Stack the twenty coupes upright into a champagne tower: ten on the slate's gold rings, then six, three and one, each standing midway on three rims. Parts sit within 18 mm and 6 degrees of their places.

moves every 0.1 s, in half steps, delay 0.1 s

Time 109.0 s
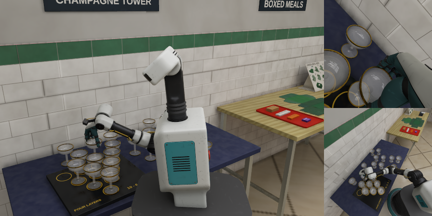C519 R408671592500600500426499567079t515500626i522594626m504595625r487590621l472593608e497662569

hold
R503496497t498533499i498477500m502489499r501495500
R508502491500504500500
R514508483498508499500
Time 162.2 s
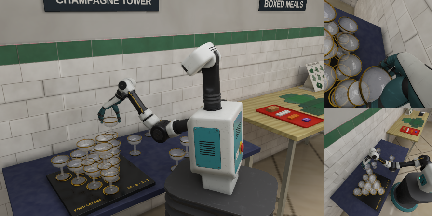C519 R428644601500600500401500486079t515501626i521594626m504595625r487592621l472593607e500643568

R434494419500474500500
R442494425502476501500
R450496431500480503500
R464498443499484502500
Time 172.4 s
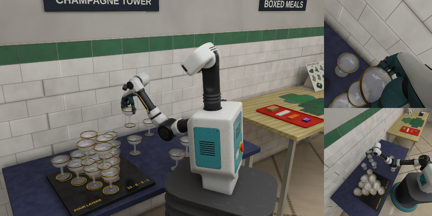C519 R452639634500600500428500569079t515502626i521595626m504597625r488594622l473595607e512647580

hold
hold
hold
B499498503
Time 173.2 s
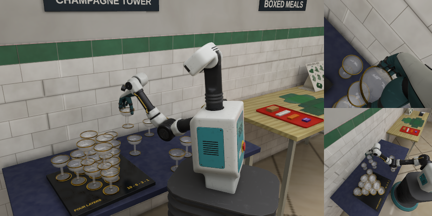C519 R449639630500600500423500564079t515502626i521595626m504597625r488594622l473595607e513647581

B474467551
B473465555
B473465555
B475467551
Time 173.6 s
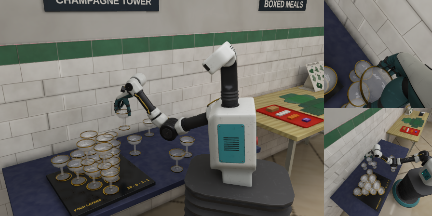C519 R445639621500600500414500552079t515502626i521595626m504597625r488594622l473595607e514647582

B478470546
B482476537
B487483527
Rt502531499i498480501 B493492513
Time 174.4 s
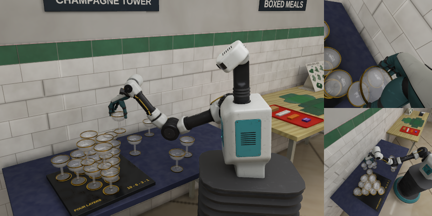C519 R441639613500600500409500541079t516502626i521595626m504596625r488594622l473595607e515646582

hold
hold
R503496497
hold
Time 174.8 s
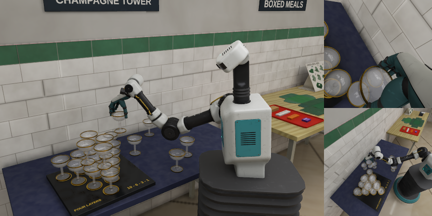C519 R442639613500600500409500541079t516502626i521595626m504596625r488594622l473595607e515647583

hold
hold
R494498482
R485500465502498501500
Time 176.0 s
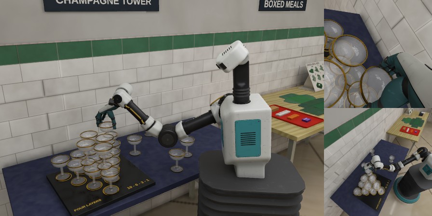C519 R428647587499600501405499532079t515502626i521595626m504596625r488594622l473595607e511647561

R498524493
R503510497t500523500i499484501m501491500
R503502497t500508501i500495501m500497500
Rt500499500i500501500m500501500r500501500l500501500
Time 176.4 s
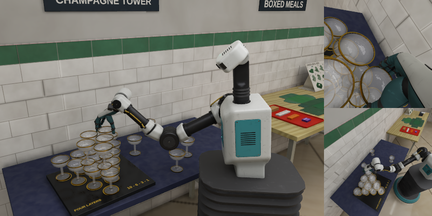C519 R428651587499600501405499532079t515501626i521595626m504596625r488594622l473595607e512649560

Rt500497500i500501501m500503500r500504500l500503499
Rt500496500i499501501m500505500r500506500l500505498
Rt500491499i500507499m500510500r500508500l500508496
Rt501490497i500509497m500507500r500507500l499507496
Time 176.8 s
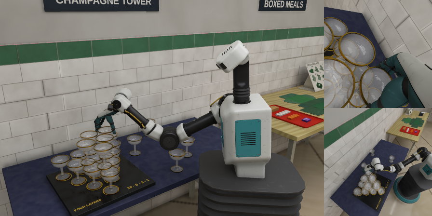C519 R427651587499600501405499532091t515494625i520598627m503602625r488600622l473599605e512649560

Rt501491497i501511496r500507500
Rt500496499i500506498r500504500
Ri500503499
hold
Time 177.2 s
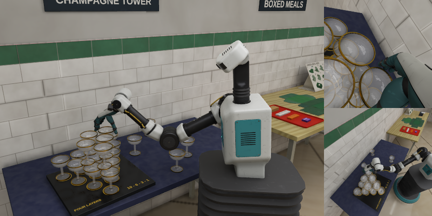C519 R427651587499600501405499532096t515487623i521605624m503606625r488607622l472602604e512650560

hold
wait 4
R503482497500498500500
R504466501498498499500
R510454513
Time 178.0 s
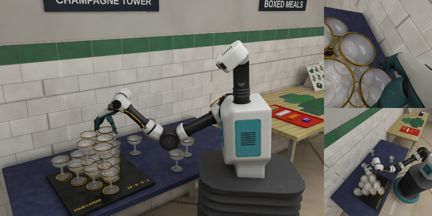C519 R428650587499600501405499532096t515487623i521606624m503606625r488607622l472602604e512649560

R518454532
R530472558
R540494581
R545510590
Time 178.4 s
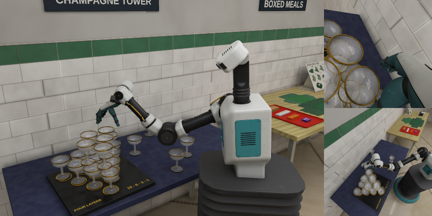C519 R432643596500600500405500531096t515487623i521606624m503606625r488607622l472602604e512647571

R547516592500498500500
R545518590
R544520589
R545520588
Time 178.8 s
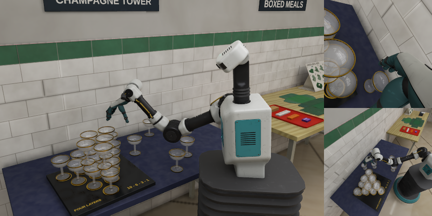C519 R442647616500600500405500531096t515487623i521606624m503606625r488607622l472602604e522651590

R545522588
R544520589
R544522592500498500500
R545522590
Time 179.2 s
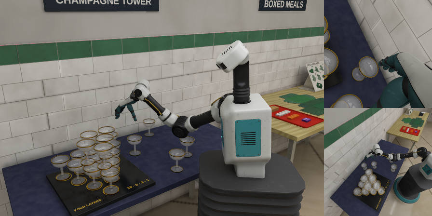C519 R451652636500600500405500530096t515487623i521606624m503606625r488607622l472602604e535651607

R544522589
R544522589
R545522590
R545522588
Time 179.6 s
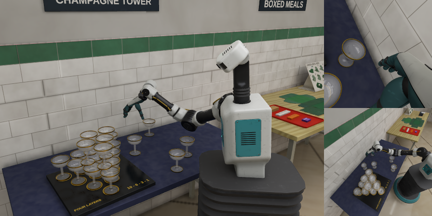C519 R460658656500600500404500530096t515487623i521606624m503606625r488607622l472602604e549646620

R545522588
R544524589500498500500
R543524586
R540524578
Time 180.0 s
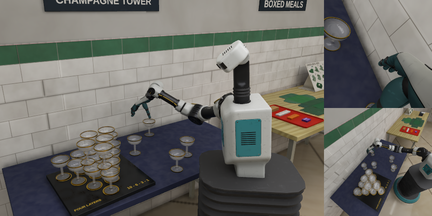C519 R470664675500600499404500529096t515487623i521606624m503606625r488607622l472602604e555640626

R536524567
R527520550
R521518535
R512508517
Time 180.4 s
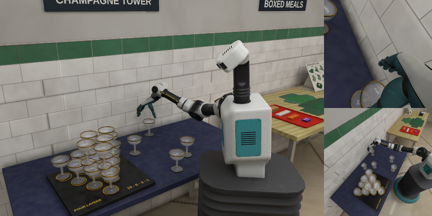C519 R476670689500600499404500529096t515487623i521606624m503606625r488607622l472602604e554637627

hold
R503496497
hold
R504498498
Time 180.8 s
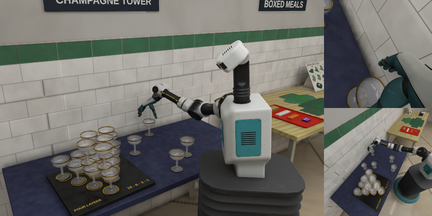C519 R477671691500600500404500529096t515487623i521606624m503606625r488607622l472602604e554636627

R507508511
R511522522502498501500
R509536515
R508542506
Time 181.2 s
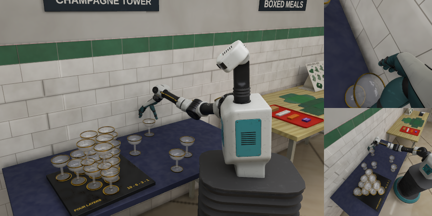C519 R478676694500600500404500528096t515487623i521606624m503606625r488607622l472602604e551636627

R506532499
R505520497t500506502i500495502m501494500r500494500l500495503
R504510495t500512502i500488502m501488500r500488500
Rt500511501i500489501m500488500r500489500l500495503
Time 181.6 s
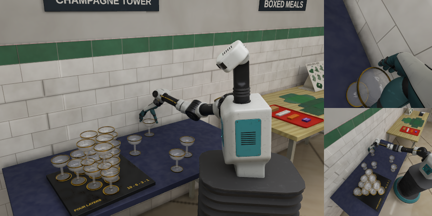C519 R479682695500600500404500528094t515492624i521601626m504601625r488601622l473597606e550637626

Rt500504501i500497501m500501500r500496500l500501500
R504496495t500514502i500496501m500501500r500499500l500501500
Rt501529501i500488502m500497500
Rt501539499i500481502m500491500
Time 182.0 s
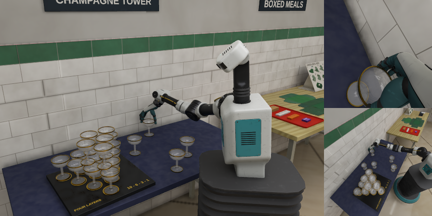C519 R479682695500600500404500528082t515501626i521598626m504598625r488596622l473596606e550637626

Ri499479502m500492500
Rt502533497i499476501m500489500r500498500l500499501
hold
Rr500499500
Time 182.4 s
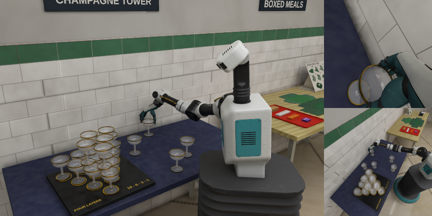C519 R478683695500600500404500528079t515503626i521597626m504597625r488594622l473595607e550637626

R505494494m500490500
hold
R505494494
hold
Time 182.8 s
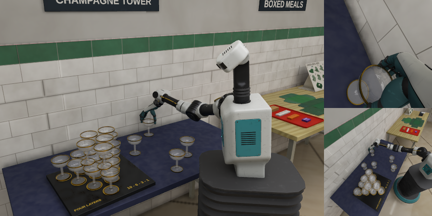C519 R479682695500600500404500528079t515503626i521597626m504597625r488594622l473593608e551637626

hold
hold
R504478495
R502460494
R500440490500502500500
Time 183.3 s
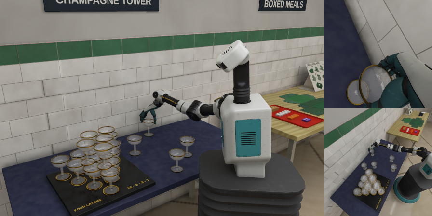C519 R479680695500600500404500528079t515503626i521597626m504597625r488594622l473593608e552637627

R492430481500504500500
R474426459500508500500
R456432434500514500500
R444444419500518500500
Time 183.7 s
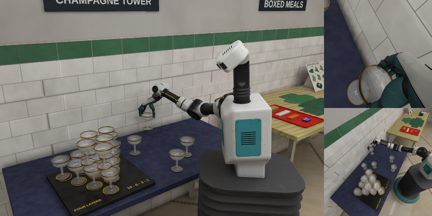C519 R474667689500600500405500532079t515503626i521597626m504597625r488594622l473594608e552637626

R440452415500520500500
R438458414500520500500
R438460414500520500500
R437462413500520500500
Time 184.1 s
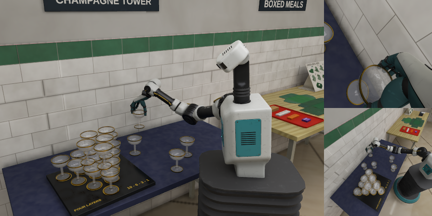C519 R461657671500600501411500546079t515503626i521597626m504597625r488594622l473594608e540643617

R438462411500518500500
R438462411500518500500
R438462414500520500500t503533497
R438462414500520500500
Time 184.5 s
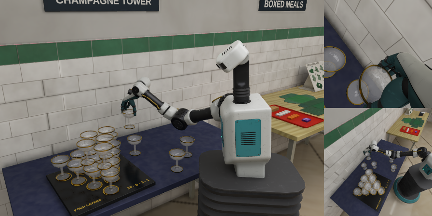C519 R447650653500600500419500558079t515503626i521597626m504597625r488594622l473594608e524642602

R437464413500520500500
R438464414500520500500
R441464417500520500500
R448466425500516500500
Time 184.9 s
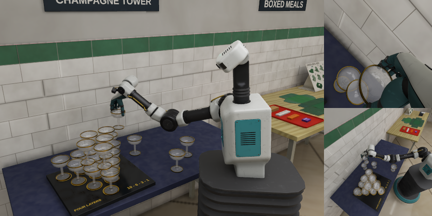C519 R433643635500600500429500570079t516503625i521597626m504597625r488594622l473594608e510634585

R456472436502514501500
R478482464
R494492488
R503496500500500500500
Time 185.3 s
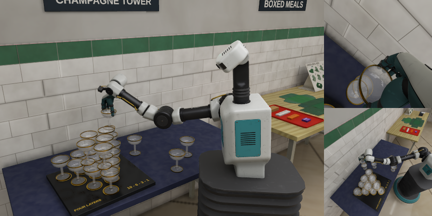C519 R425639625500600500435500576079t516503625i521597626m504597625r488594622l473594608e506628578

hold
hold
B505504500
B513511500
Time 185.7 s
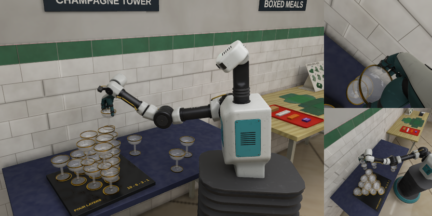C519 R425639625500600500435500576079t516503625i521597626m504597625r488594622l473594608e505628577

B522518500
B529525500
B535530501
B539533501
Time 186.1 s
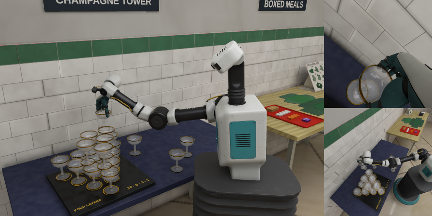C519 R414639617500600500435500576079t516503625i521597626m504597625r488594622l473594608e492628568

R503496500 B540533501
B540533500
B537531500
B532527500
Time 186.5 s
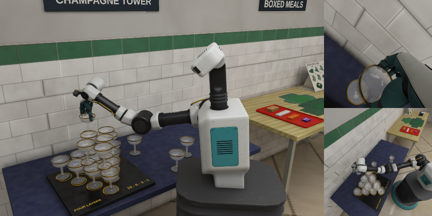C519 R395639604500600500434500575079t516503625i521597626m504597625r488594622l473594608e474628556

B526522501
B518515501
B508507500
Rt501533497
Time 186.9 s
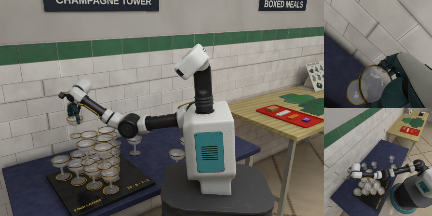C519 R384639597500600500434500575079t516503625i521597626m504597625r488594622l473594608e466629550

hold
hold
hold
hold
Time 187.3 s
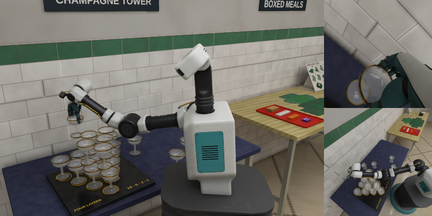C519 R385639597500600500434500575079t515503625i521597626m504597625r488594622l473594608e466628550

hold
hold
hold
hold
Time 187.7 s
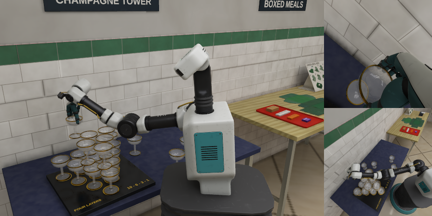C519 R384639597500600500434500575079t515503625i521597626m504597625r488594622l473594608e465628550

hold
R498498478500504500500
R491498457500506500500
R486500435500508500500
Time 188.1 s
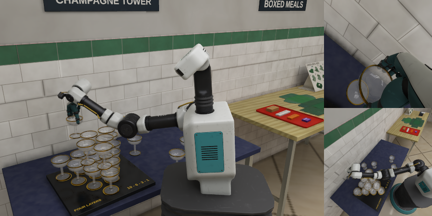C519 R384639594500600500436500577079t515503625i521597626m504597625r488594622l473594608e465628547

R485502423500512500500
R488506413500514500500
R492506411500514500500
R502506417500514500500
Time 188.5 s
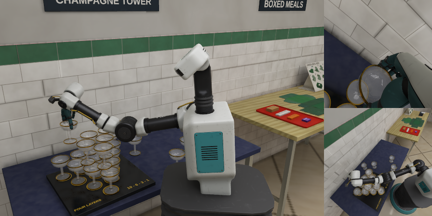C519 R380641578500600500443500582079t515503625i521597626m504597625r488594622l473594608e463629536

R514504429500512500500
R521506445500510500500
R521506461500506500500
R515502478
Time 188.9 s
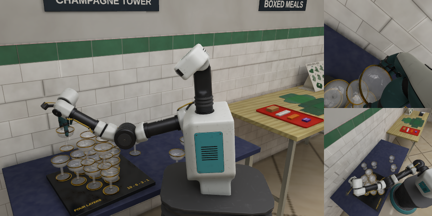C519 R382643564500600500450500586079t515503625i521597626m504597625r488594622l473594608e464634527

hold
hold
hold
hold
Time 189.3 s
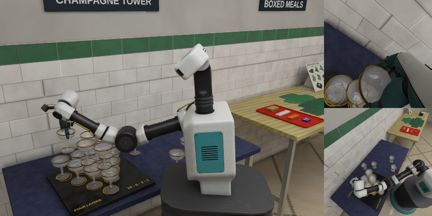C519 R383643563500600500450500587079t515503625i521597626m504597625r488594622l473594608e464634527

hold
R501496498
hold
R501496498500502500500t501532498i499477502
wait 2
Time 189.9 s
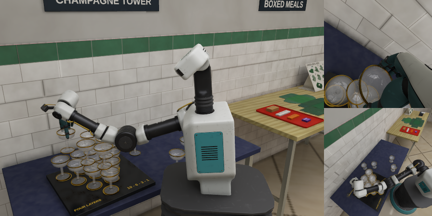C519 R383643563500600500451500587079t515503625i521597626m504597625r488594622l473594608e464634527

R515504484501500498500
R527514470
R529526470503500497500
R522530479
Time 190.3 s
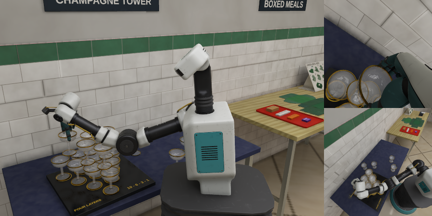C519 R387647559501600501451500587079t515502625i521597626m504596625r488594622l473594608e467639524

R513524490
R505514497t502525499i500483501m500493500
R503504497t500508501i500494501m500498500l500501500
Rt500499500i500501500m500501500r500501500
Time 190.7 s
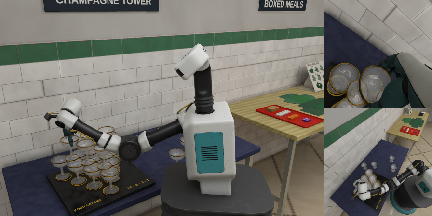C519 R389651558502600501451500587080t515502625i521597626m504596625r488594622l473594608e468643523

R503496497t500497500i500500501m500503500r500504500l500503499
Rt500496500i500504500m500505500r500506500l500504498
Rt500489498i500506499m500510500r500508500l500510495
Rt500488497i500507498m500507500r500507500l500508496
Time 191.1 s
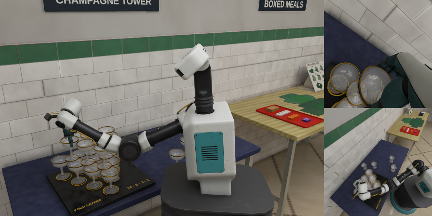C519 R389651558502600501451500587092t515495625i521602626m504602625r488600622l473597606e468643522

Rt500492498r500507500l499507496
Ri500502499
hold
hold
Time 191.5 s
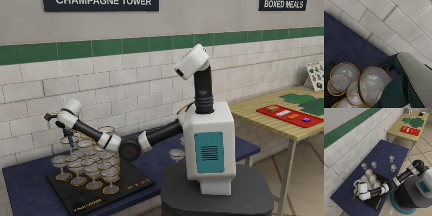C519 R389651558502600501451500587096t515487623i521606624m504606625r488607622l473601604e468643523

hold
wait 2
R501480498
R503464500499498504500
R506448512499496504500
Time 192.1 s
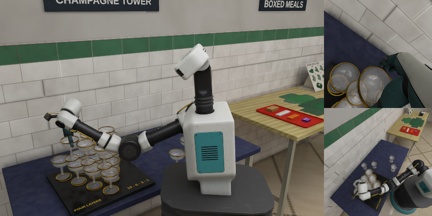C519 R388649558501600501451500587096t515487623i521606624m504606625r488607622l473601604e468641523

R509444530499494502500
R514450560500488500500
R519470585500482500500
R522484600500480500500
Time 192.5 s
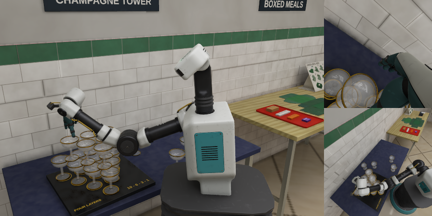C519 R390640565500600500446500584096t515487623i521606624m504606625r488607622l473601604e466638528

R523496603500478500500
R524506601500478500500
R525512597502480501500
R526522595502478501500
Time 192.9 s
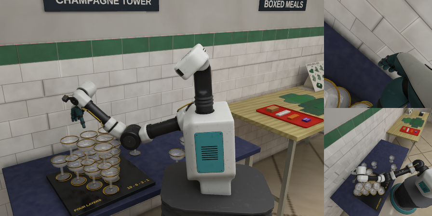C519 R395640589500600500432500573096t515487623i521606624m504606625r488607622l473601604e471641550

R527532591500478500500
R531546586500478500500
R533554580502478501500
R535562574502478501500
